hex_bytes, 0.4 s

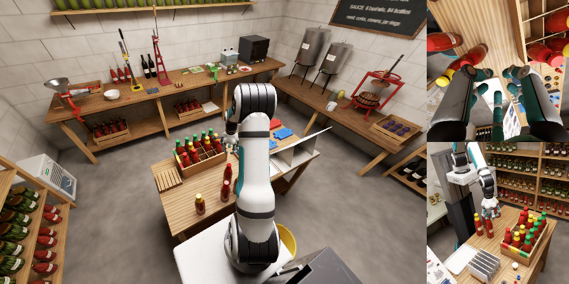R 101 739 656, 1 100 0, 70 -1 72, 39, tips 0 -27 147, 26 -8 147, 16 22 147, -16 22 147, -27 -8 147. Base. Camera 1010, 0 72 70, 100 0 0

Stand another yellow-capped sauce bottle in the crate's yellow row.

40064283580D81E7FDC13800800800800800800800800800800800800800800800800800800
